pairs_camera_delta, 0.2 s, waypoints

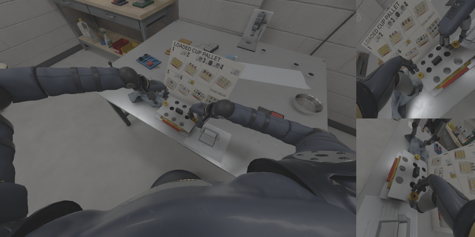R 90 5 644, 0 52 86, -64 -66 40, 22, tips 14 28 124, 24 65 125, 6 65 125, -10 40 57, -22 41 52. L -91 -96 614, 0 51 86, -71 61 -36, 37, tips 15 -21 124, 24 -73 126, 6 -73 125, -10 -40 66, -21 -39 60. Base. Camera 1356, 0 -51 -86

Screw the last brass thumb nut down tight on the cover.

R: position x=-1 y=-2 z=+0 rotation rx=+0.3 ry=+13.1 rz=+21.6 grip=-14 thumb thumb_x=+3 thumb_y=+10 thumb_z=-3 index index_x=-1 index_y=-3 index_z=-1 middle middle_x=+0 middle_y=-5 middle_z=-2 ring ring_x=+0 ring_y=+1 ring_z=-1 little little_x=+0 little_y=+1 little_z=-1 | L: position x=+0 y=+0 z=+0 grip=-1 thumb thumb_x=+0 thumb_y=+0 thumb_z=+0 index index_x=+0 index_y=+0 index_z=+0 middle middle_x=-1 middle_y=+0 middle_z=+0 ring ring_x=+0 ring_y=+0 ring_z=-1 little little_x=+0 little_y=+0 little_z=+0 | base forward=+0 left=+0 turn_left=+0.0
